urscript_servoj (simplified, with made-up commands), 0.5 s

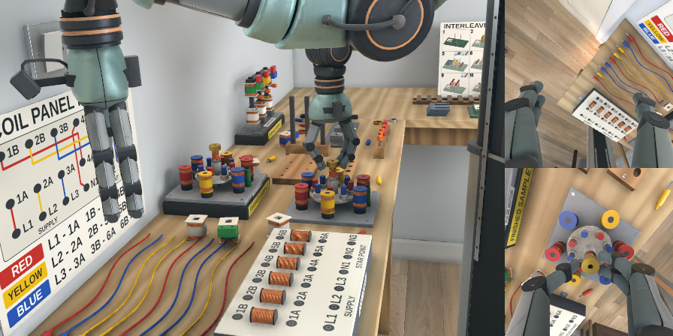R joints -55 18 128 12 -73 -165, 124 -284 907, -1 1 -100, -100 7 1, 27, tips 0 -22 146, 12 21 147, -12 21 147. L joints 39 -14 69 -11 -109 95, 599 129 1081, 0 0 -100, 0 -100 0, 126, tips 0 75 145, 12 -74 147, -12 -74 147. Torso joints 915. Base. Camera 642 730 1288, -30 -90 -32, -94 34 -5
right: servoj([-0.9572, 0.3223, 2.2392, 0.2030, -1.2738, -2.8713])
right: rq_move(201)
right: set_thumb([0.000, -0.022, 0.146])
right: set_index([0.012, 0.021, 0.147])
right: set_middle([-0.012, 0.021, 0.147])
left: servoj([0.6882, -0.2364, 1.2011, -0.1921, -1.8986, 1.6618])
left: rq_move(0)
left: set_thumb([0.000, 0.075, 0.145])
left: set_index([0.012, -0.074, 0.147])
left: set_middle([-0.012, -0.074, 0.147])
set_torso([0.915])
set_base([0.000, 0.000, 0.0000])

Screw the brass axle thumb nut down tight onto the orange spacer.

right: servoj([-0.9583, 0.3170, 2.2394, 0.1935, -1.2743, -2.4758])
right: rq_move(247)
right: set_thumb([0.000, -0.011, 0.143])
right: set_index([0.012, 0.013, 0.145])
right: set_middle([-0.012, 0.013, 0.145])
